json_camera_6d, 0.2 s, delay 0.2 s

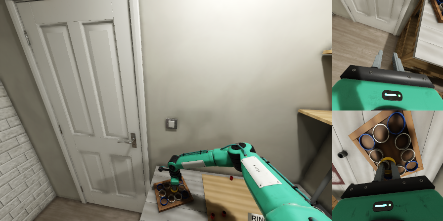R 54 516 791, 0 94 35, 1 -35 94, 20. L -329 631 426, -1 44 90, 100 1 1, 30. Base. Camera 1605, 0 -94 -35
{"right": {"position": [0.054, 0.516, 0.791], "rotation": [-1.000, 0.000, 0.013, 0.012, -0.346, 0.938], "gripper": 0.020}, "left": {"position": [-0.329, 0.631, 0.426], "rotation": [0.004, -0.897, 0.441, 1.000, 0.010, 0.011], "gripper": 0.030}, "base": [0.000, 0.000, 0.000]}

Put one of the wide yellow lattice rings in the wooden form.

{"right": {"position": [0.018, 0.538, 0.809], "rotation": [-1.000, -0.001, 0.012, 0.012, -0.349, 0.937], "gripper": 0.025}, "left": {"position": [-0.330, 0.631, 0.426], "rotation": [0.005, -0.898, 0.441, 1.000, 0.011, 0.011], "gripper": 0.030}, "base": [0.000, 0.000, 0.000]}
